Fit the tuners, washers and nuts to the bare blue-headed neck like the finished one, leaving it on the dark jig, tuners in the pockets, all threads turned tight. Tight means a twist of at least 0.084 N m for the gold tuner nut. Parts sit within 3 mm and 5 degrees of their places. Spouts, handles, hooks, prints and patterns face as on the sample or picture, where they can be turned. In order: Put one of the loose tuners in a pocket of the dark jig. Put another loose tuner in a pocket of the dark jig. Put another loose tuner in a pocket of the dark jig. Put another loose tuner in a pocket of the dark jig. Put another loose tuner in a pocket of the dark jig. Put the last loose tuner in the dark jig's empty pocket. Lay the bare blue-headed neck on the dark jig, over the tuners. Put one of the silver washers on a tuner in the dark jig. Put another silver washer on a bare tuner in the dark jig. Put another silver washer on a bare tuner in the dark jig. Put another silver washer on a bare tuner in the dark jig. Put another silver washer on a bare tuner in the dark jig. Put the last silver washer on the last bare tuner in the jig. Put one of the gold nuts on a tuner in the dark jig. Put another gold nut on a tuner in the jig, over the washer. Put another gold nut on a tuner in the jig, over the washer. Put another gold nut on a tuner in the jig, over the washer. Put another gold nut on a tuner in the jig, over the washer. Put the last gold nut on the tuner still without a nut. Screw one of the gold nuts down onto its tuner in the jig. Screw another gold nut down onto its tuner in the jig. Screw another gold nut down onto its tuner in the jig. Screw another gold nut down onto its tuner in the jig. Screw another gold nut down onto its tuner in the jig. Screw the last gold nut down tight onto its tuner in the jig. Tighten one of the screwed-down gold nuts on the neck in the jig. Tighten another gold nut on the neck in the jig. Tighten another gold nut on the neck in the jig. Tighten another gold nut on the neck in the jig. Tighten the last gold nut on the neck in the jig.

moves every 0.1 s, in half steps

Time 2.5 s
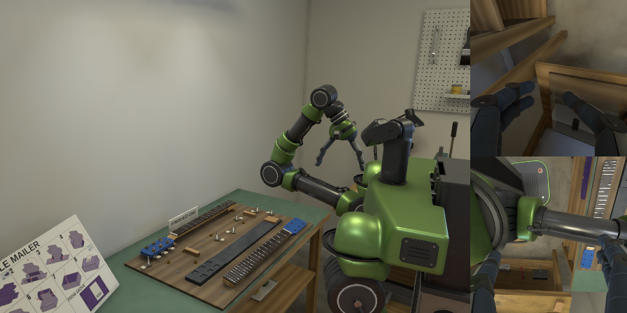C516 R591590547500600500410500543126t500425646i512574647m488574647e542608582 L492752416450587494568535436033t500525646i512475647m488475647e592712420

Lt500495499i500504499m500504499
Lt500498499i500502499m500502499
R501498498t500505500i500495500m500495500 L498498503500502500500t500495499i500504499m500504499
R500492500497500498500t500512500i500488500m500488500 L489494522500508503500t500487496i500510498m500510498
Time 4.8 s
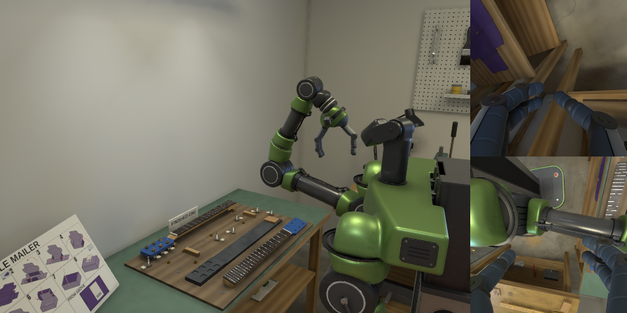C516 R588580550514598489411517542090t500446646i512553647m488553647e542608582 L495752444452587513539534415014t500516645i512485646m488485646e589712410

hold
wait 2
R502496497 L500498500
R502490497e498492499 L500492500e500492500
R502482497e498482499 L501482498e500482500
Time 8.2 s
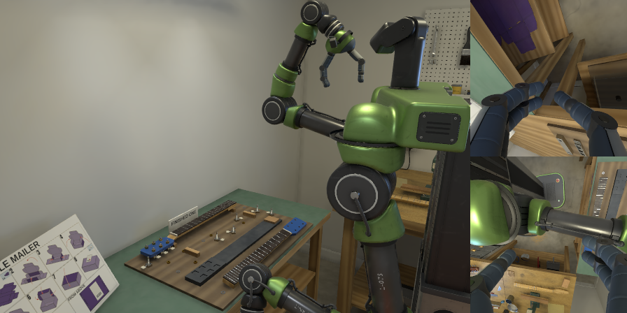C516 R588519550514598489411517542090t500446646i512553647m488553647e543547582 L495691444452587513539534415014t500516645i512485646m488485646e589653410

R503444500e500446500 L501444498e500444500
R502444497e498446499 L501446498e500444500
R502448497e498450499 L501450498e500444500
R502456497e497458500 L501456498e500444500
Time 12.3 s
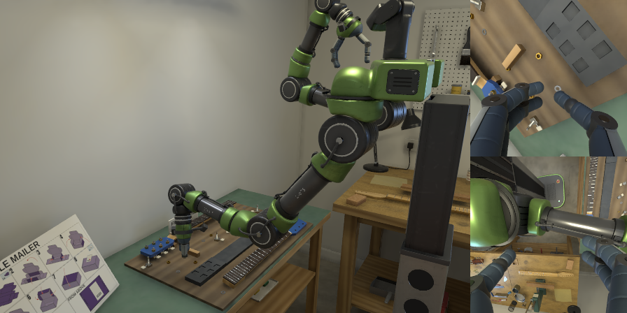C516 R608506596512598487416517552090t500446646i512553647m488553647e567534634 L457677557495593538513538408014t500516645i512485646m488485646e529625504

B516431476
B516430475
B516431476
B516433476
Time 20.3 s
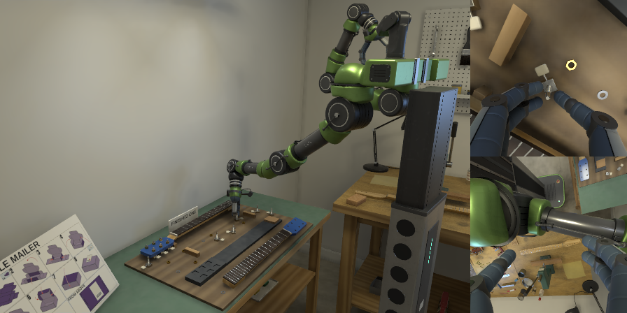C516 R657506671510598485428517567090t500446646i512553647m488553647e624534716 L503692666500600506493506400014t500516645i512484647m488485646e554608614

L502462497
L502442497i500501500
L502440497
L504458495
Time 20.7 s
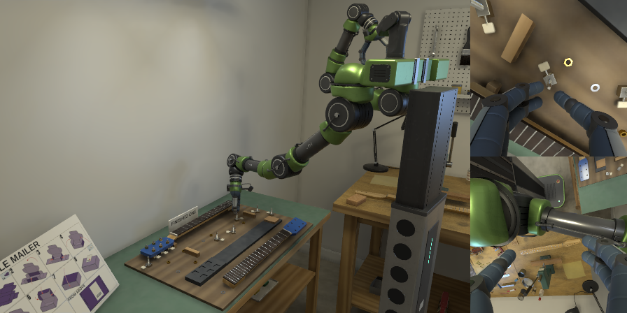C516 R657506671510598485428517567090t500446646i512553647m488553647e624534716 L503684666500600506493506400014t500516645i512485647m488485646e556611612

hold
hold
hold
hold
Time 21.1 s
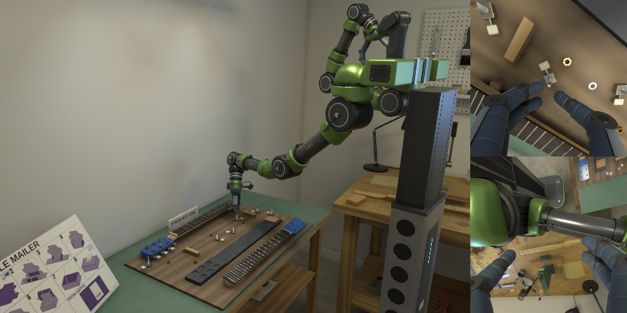C516 R657506671510598485428517567090t500446646i512553647m488553647e624534716 L503683666500600506493506400014t500516645i512485647m488485646e556612612

hold
L501498498502510501500
L501498498503520500500
L502498501503526500500
L502496501503528500500
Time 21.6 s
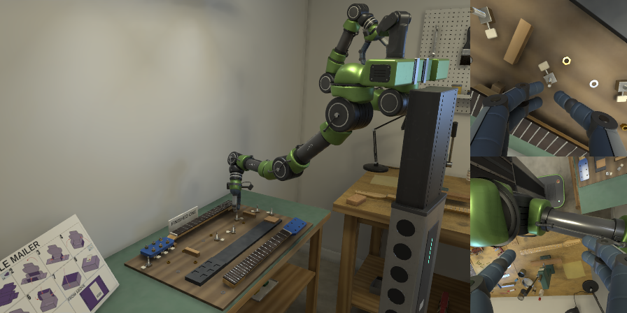C516 R657506671510598485428517567090t500446646i512553647m488553647e624534716 L503683666501600507485507401014t500516645i512485647m488485646e557613611

L502496501502520501500
L501498498
hold
L502498497500502500500
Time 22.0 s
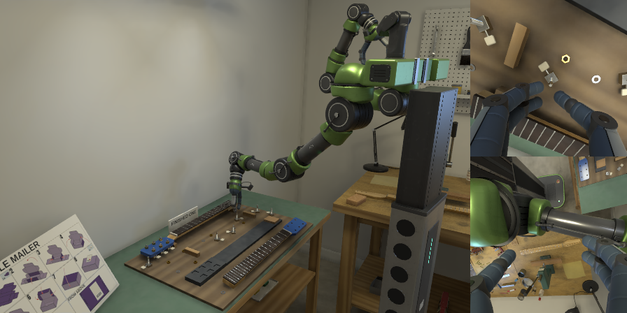C516 R657506671510598485428517567090t500446646i512553647m488553647e624534716 L503682666501600508476508403014t500516645i512485647m488485646e558614610

hold
hold
L502516497
L502532497498500499500
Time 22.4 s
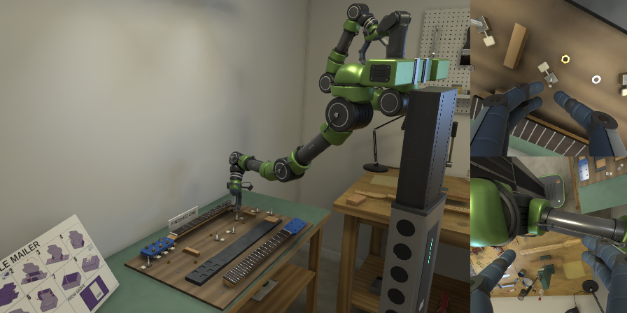C516 R657506671510598485428517567090t500446646i512553647m488553647e624534716 L503683666502600507476508403014t500516645i512485647m488485646e558614610

L502544497
L501546498
L501538498
L501528498
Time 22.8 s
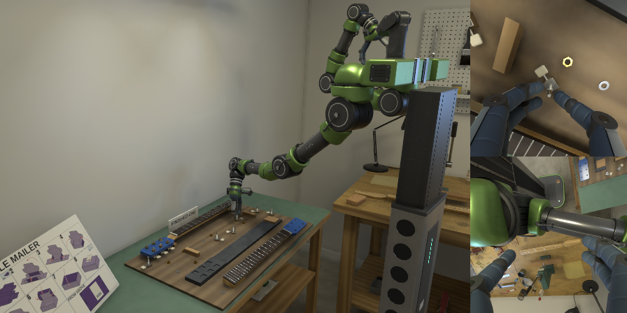C516 R657506671510598485428517567090t500446646i512553647m488553647e624534716 L503691666502600506476507403014t500516645i512485647m488485646e557611612

L501516496
hold
hold
hold
L502498497t500496500i500505500m500504500
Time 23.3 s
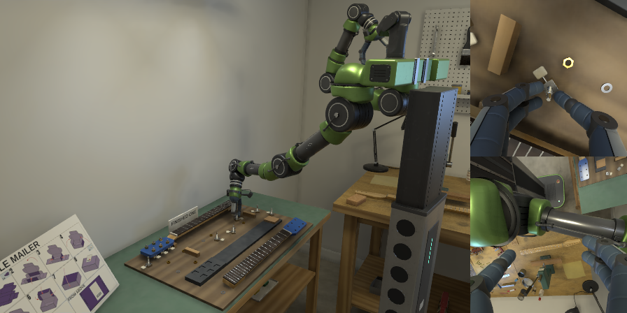C516 R657506671510598485428517567090t500446646i512553647m488553647e624534716 L503692666502600507476507403014t500516645i512485647m488485646e556611613

Lt500495500i500506500
Lt500495500i500506499m500504500
Lt500495500i500506499m500505500
Lt500495500i500506500
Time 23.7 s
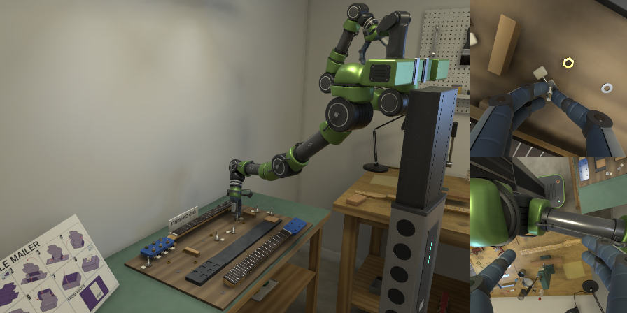C516 R657506671510598485428517567090t500446646i512553647m488553647e624534716 L503692666502600507476507403003t500511646i512491647m488490646e556611613

Lt500500499i500501500m500505500
Lt500501499i500500499m500505500
Lt500496498i500504498m500501499
Lt500492498i500506498m500502499
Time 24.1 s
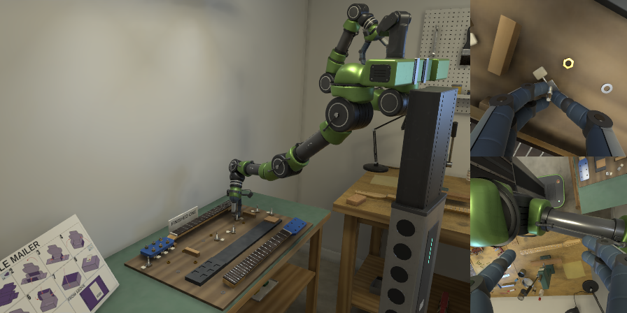C516 R657506671510598485428517567090t500446646i512553647m488553647e624534716 L503692666502600507476507403000t500510645i512491647m488495646e556611613

Lm500501499
Li500506498
Lt500496498i500507497
Li500508497
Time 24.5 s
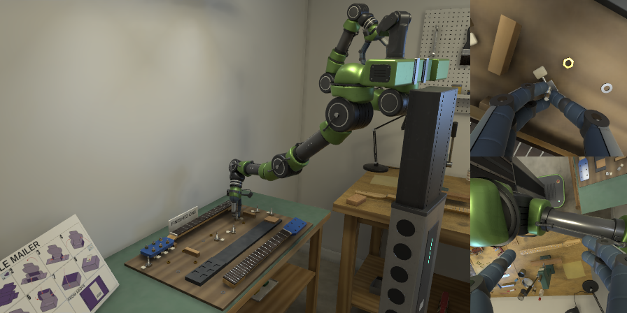C516 R657506671510598485428517567090t500446646i512553647m488553647e624534716 L503692666502600507476507403000t500508645i512491647m488495646e556611613

hold
hold
L501490496
L501478496
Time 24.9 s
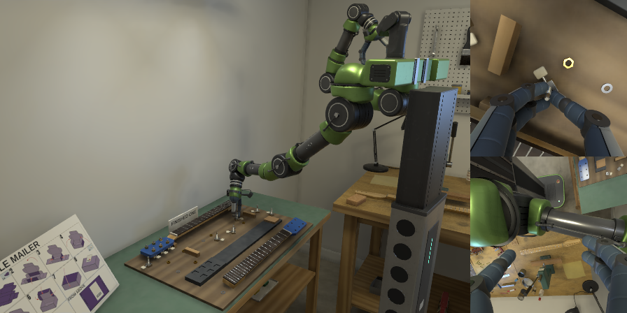C516 R657506671510598485428517567090t500446646i512553647m488553647e624534716 L503692666502600507476507403000t500508645i512491647m488495645e556611613

L500450493502508501500
L497424480502518501500
L490416439502528501500
L483422391500534500500
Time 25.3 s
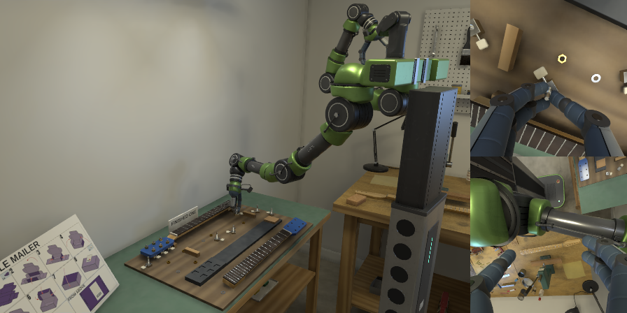C516 R657506671510598485428517567090t500446646i512553647m488553647e624534716 L502683664502600507469508405000t500508645i512491647m488495645e559617608

L475452348498538499500
L472478326497540498500
L468500313496542495500
L467510312495544494500
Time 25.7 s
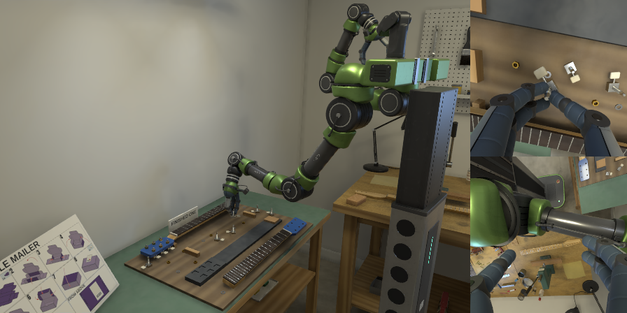C516 R657506671510598485428517567090t500446646i512553647m488553647e624534716 L498677640505600506450508414000t500508645i512491647m488495645e565629590

L468514313496546495500
L468514313496550495500
L470514314498552496500
L468514313498552496500
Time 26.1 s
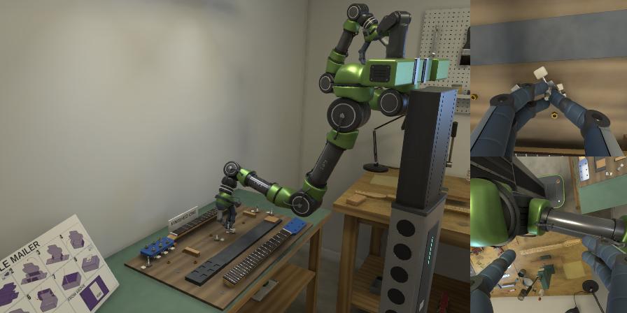C516 R657506671510598485428517567090t500446646i512553647m488553647e624534716 L493680611509599503430509430000t500508645i512491647m488495645e571636574

L468514313498550499500
L470514314498548499500
L469516316500544497500
L470518322500540497500
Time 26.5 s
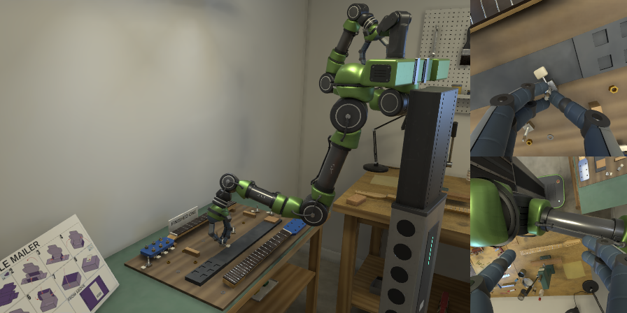C516 R657506671510598485428517567090t500446646i512553647m488553647e623534716 L488682582512599500414510451000t500508645i512491647m488495645e577640564

L474524349498532499500
L482530383498524499500
L490524429
hold
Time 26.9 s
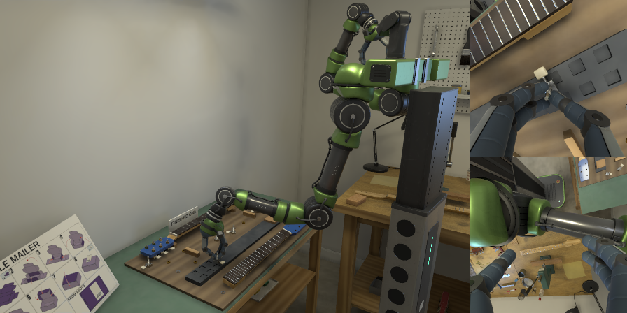C516 R657506671510598485428517567090t500446646i512553647m488553647e623534716 L484686561513599498407512464000t500508645i512491647m488495645e578640559

L499504487
Lt500497499i500508496
hold
hold
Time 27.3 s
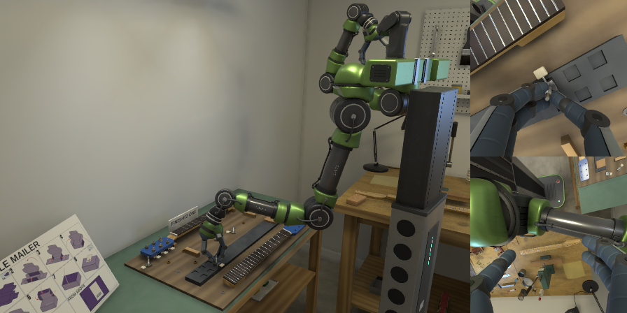C516 R657506671510598485428517567090t500446646i512553647m488553647e623534716 L483687560513599498407512465000t500508645i512492647m488495645e578640559

hold
hold
hold
L502498501
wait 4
L506500499500502503500
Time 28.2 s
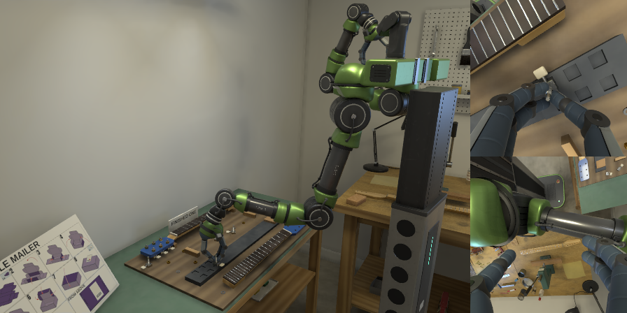C516 R657506671510598485428517567090t500446646i512553647m488553647e623534716 L483687560513599498407511465000t500508645i512492647m488495645e578640559

L507502500501504506500
L507506500502504507500
L506508499
L504510498
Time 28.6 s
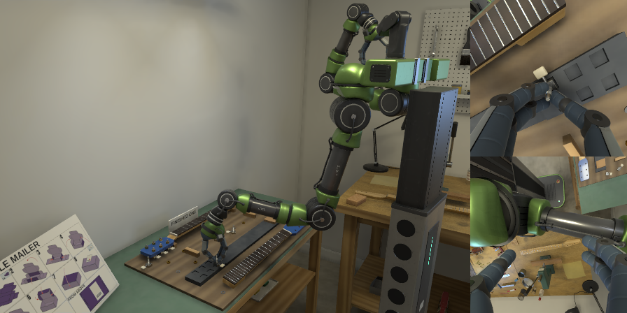C516 R657506671510598485428517567090t500446646i512553647m488553647e623534716 L484688560510599499406509467000t500508645i512492647m488495645e581640558

L501510498
hold
hold
hold
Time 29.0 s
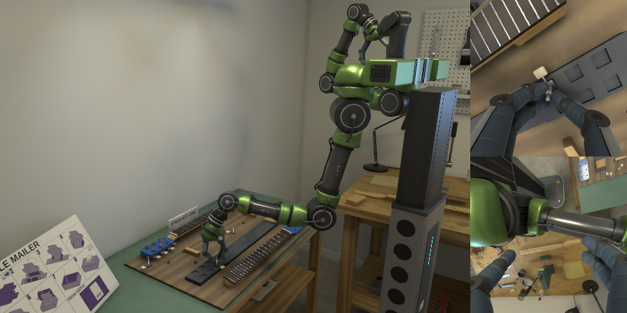C516 R657506671510598485428517567090t500446646i512553647m488553647e623534716 L484689560510599499406509467000t500508645i512492647m488495645e581641558

hold
Lt500497499i500506498
Lt500499500i500502500
Lt500501500i500499500m500499500
Lt500502500i500498500m500497500
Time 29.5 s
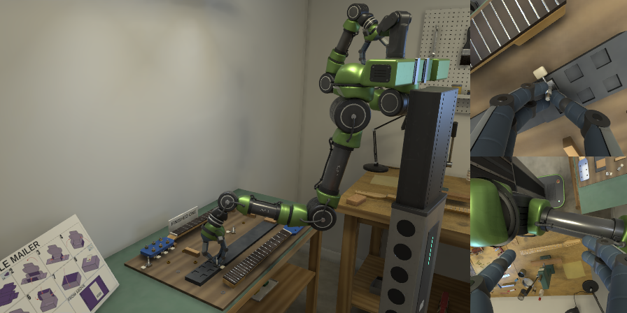C516 R657506671510598485428517567090t500446646i512553647m488553647e623534716 L484689560510600499406509467000t500509646i512491647m488495645e581641558

Lt500503499i500497499m500496500
Lt500504499i500496499m500495500
Lt500504500i500496500m500494501
Lm500495501
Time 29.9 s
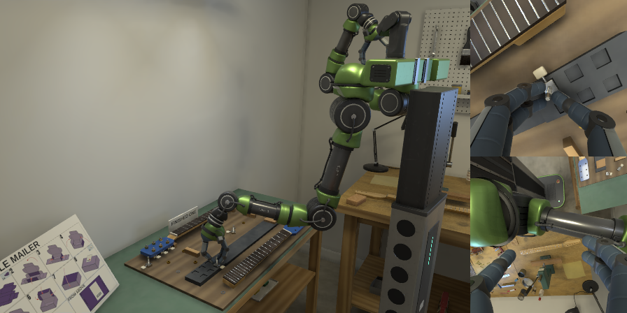C516 R657506671510598485428517567090t500446646i512553647m488553647e623534716 L484689560510599499406509467007t500513645i512487646m488490646e581641558

L503496500i500499500
L503488500
L503476500m500499500
L501464498
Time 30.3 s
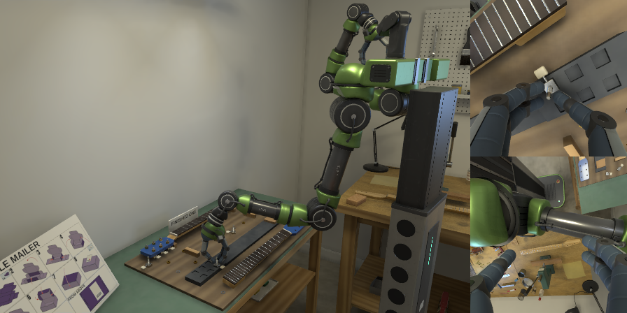C516 R657506671510598485428517567090t500446646i512553647m488553647e623534716 L484688560510599499406509467011t500514645i512486646m488487646e581641558

L502458504t500502500i500499500m500498500
L512466528500506500500
L524478562500512500500
L542490602500520500500
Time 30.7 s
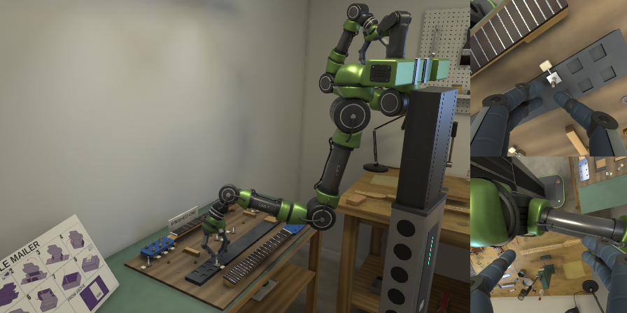C516 R657506671510598485428517567090t500446646i512553647m488553647e623534716 L485683563510600498405509469014t500516645i512485646m488485646e581641559

L552494635500528500500
L560494655503534500500
L563494665503540500500
L564494666503542500500
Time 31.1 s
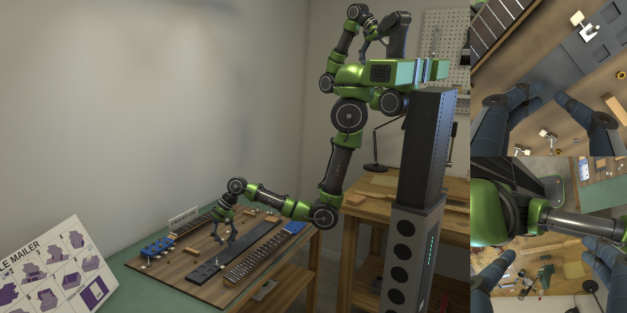C516 R657506671510598485428517567090t500446646i512553647m488553647e623534716 L493682586509600497402509485014t500516645i512485646m488485646e586641561

L565494669503546500500
L565496669504548498500
L565496669504550498500
L563494668506550499500
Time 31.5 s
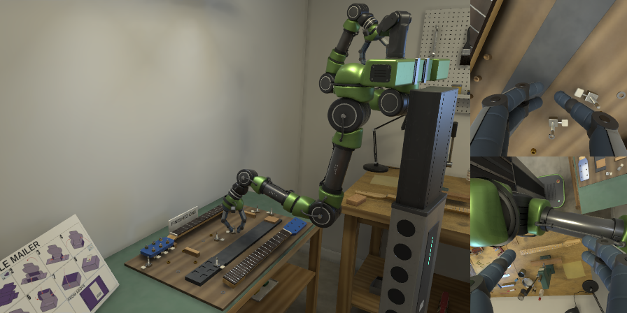C516 R657506671510598485428517567090t500446646i512553647m488553647e623534716 L503681612509600495401509510014t500516645i512485646m488485646e586641565

L563494668506552499500
L563494668504552501500
L565494669504552501500
L565494669504550501500
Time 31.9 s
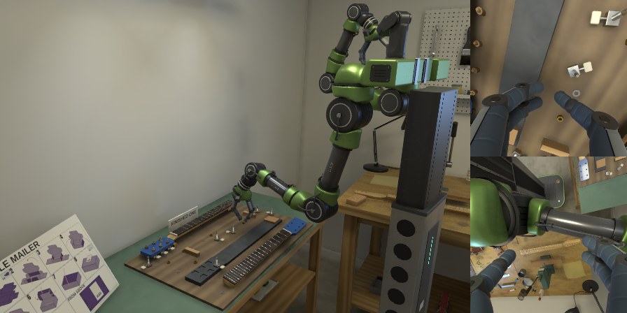C516 R657506671510598485428517567090t500446646i512553647m488553647e623534716 L513681639507600494408509537014t500516645i512485646m488485646e583640573

L565494669506548499500
L563494668503546500500
L563494668504544501500
L563496665503540500500
